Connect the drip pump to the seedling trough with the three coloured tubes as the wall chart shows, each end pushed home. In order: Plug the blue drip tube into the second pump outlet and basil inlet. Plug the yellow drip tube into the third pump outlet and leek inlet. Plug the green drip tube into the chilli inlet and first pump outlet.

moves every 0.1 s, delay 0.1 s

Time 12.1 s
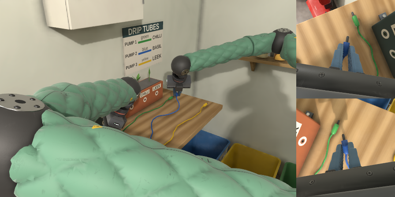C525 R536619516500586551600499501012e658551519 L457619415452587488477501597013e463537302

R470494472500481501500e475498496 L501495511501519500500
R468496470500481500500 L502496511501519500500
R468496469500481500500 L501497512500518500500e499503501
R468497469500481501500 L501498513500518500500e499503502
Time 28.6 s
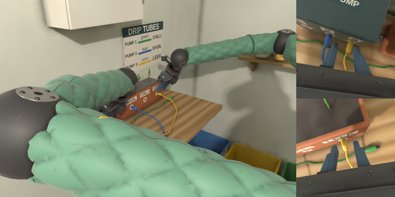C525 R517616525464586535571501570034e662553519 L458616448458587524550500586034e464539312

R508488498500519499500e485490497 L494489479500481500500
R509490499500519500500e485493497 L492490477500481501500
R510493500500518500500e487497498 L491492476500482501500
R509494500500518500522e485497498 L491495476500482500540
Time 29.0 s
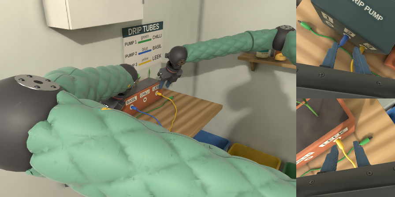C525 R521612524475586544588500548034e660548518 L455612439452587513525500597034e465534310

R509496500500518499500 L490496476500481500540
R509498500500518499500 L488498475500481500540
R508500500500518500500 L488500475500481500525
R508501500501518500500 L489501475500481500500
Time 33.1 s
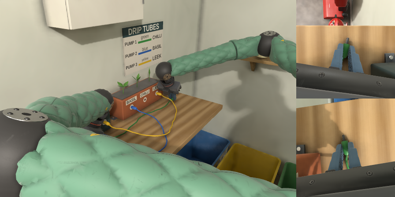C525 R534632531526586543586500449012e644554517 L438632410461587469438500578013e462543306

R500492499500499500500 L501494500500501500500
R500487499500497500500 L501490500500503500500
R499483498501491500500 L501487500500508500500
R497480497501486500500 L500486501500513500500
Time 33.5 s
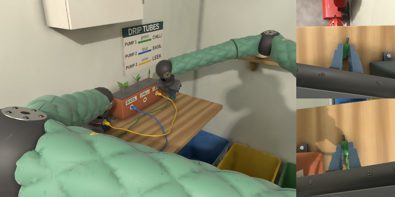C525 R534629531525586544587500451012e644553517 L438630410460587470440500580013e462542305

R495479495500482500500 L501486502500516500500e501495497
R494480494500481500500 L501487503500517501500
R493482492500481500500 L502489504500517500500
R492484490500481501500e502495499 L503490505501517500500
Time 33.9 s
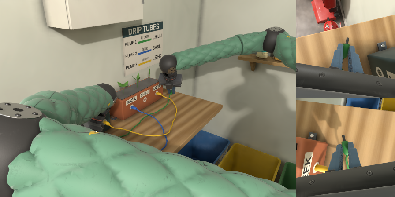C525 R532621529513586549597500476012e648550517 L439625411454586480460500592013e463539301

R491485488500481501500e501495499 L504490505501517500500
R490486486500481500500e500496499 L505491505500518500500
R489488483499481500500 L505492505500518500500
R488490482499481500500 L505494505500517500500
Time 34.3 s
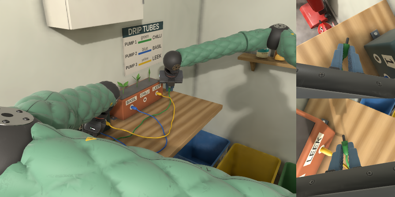C525 R528616524499586551600500503012e652546517 L440621414451587492485500599013e463538296

R488492481500481500500 L506495506500517500500
R487493481500481500500 L507495507501517500500
R486495479500481501500 L507496508501517500500e499503498
R486496478500481501500 L507497507500517500500e499502499
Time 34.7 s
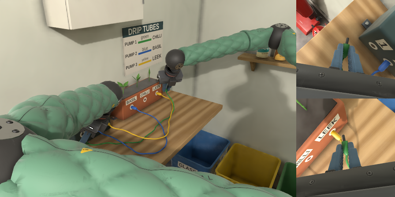C525 R522613517485586548595500531012e653546517 L442620417450587505510499600013e463539292

R486499479500481500500 L508497508500517500500e499503499
R485501479500481500500 L508497508500517500500
R484503480500481500500 L507499508500517500500
R484504481500481501500e490506500 L506500508501517500500
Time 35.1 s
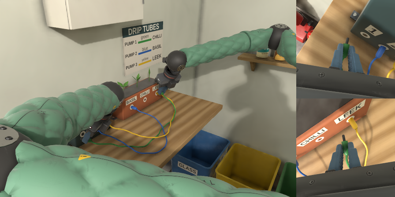C525 R516613508472586543583500555012e652547517 L445619420453587517534500594013e463538289

R485506483499481501500 L505500508501517500500
R486507486499483500500 L504500507500516500500
R486511491500487500500 L504501507500514500500
R486513495500491500500 L502502507500511500500
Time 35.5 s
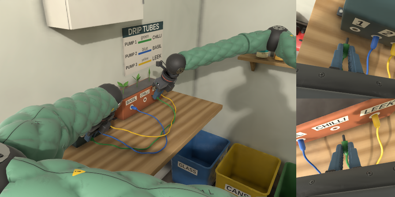C525 R509616502462586533566500575012e651548517 L447620424458587528555500583013e462541286

R490512499 L499503506500506500500
R494508501 L497502505
R498504502500500501500 L498500503e499502510
Le499501508
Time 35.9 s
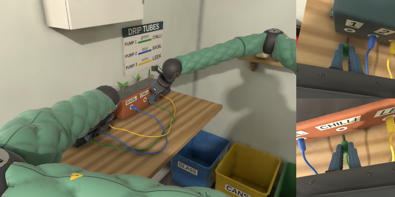C525 R505622501460586531562500579012e647552517 L446622426461587531562500579013e462543286

hold
hold
hold
hold
L501499501
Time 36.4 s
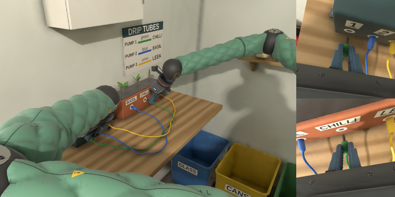C525 R505622502460586531562500579012e647552517 L446622426461587531561500579013e462542286

R501498499
hold
hold
R498499501499499498500 L498498502500500499500
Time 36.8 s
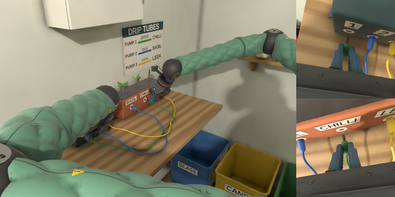C525 R504622502460586531562500579012e647552517 L446622427461587531561500579013e462542287

R495499503497499496500 L494498505499500498500
R493499504 L493498505
R494499504 L494499504
R496498504 L495499503
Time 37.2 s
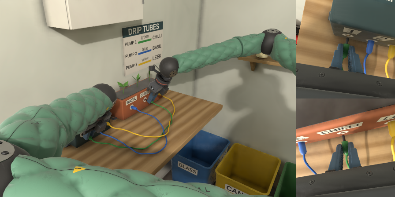C525 R502622503463588528561500579012e645552517 L444622429462588530561499579013e461543289

R496497504e489501498 L495498504
R494498504 L495498505
R493498505 L494498506
R493498505 L494498506
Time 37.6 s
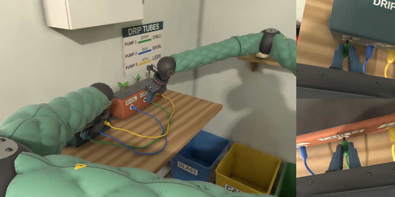C525 R500622504463589528561500579012e643551516 L442622430463588529561500579013e461543290

R493498506 L493498506
Le500501510
hold
R499498500 L500498500
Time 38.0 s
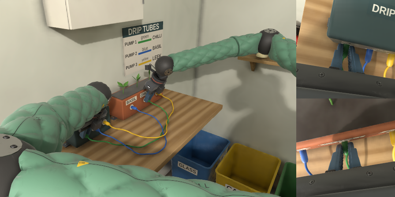C525 R499622505464589528561500579012e641552516 L440622431463588529561500579013e461543292

R502498498 L503498498
hold
hold
hold
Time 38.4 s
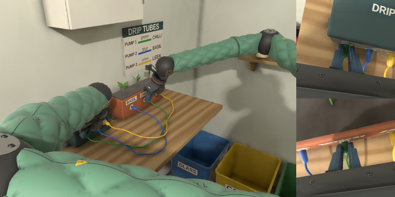C525 R499622505463588528561500579012e642552516 L440622431462588530561500579013e461542291

R501498499 L502498499
R500498500500500500522 L501498500500500500522
L500498500
hold
L501498500
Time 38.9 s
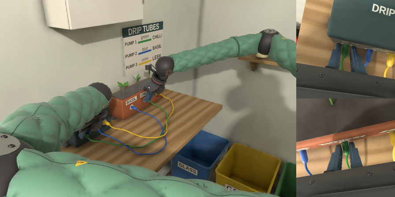C525 R499622505463589528561500579027e642552516 L440622431462588530561499579032e461543291

hold
hold
R501498500 L501497499
R503493498 L503493498
R506486496 L506486496
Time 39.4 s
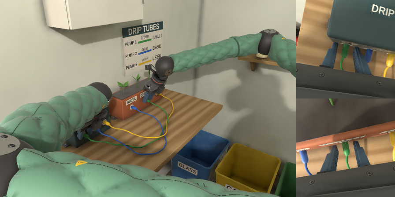C525 R499622506463588528561500579034e642552516 L440621431462588530561499579035e461542291

R510474492e504491499 L510474492
R514465489500500500535e506486498 L514465489500500500535
R517459487e509485498 L517460486
R519459485e510486498 L519460486
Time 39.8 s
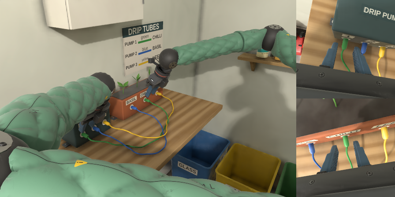C525 R503610502463588528561500579043e646547516 L445611428462588530561499579035e463539287

R517464487e508488498 L518464487
R515470489e506490498 L515469489
R511478492 L510477491
R507486494 L507486495
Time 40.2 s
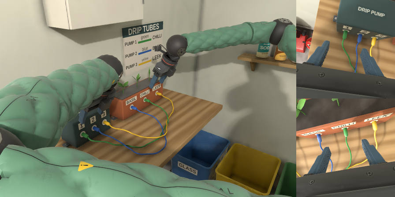C525 R510596497463588528561500579069e652540515 L451596423462587530561499579070e465533281

R503493497 L504493498
R501496499
hold
L501498499
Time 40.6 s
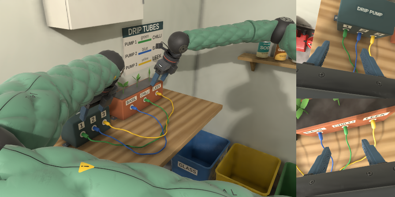C525 R511594496463588528561500579069e653539515 L452594422462588530561499579070e466531279

hold
hold
L502498499
hold
hold
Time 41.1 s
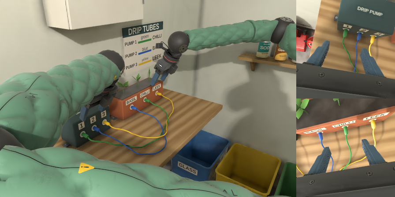C525 R511594496463588528561500579069e653539515 L452594422462588530561499579070e466531279

hold
hold
hold
hold
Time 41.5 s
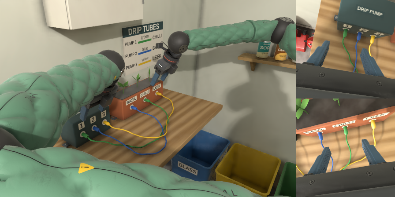C525 R511594496463588528561500579069e653539515 L452594422462588530561499579070e466531279

hold
hold
hold
hold
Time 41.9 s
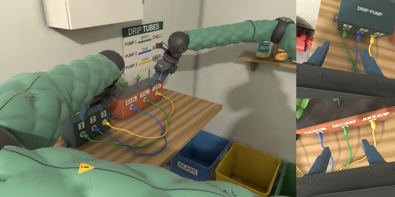C525 R511594496463588528561500579069e653539515 L452594422462588530561499579070e466531279

done
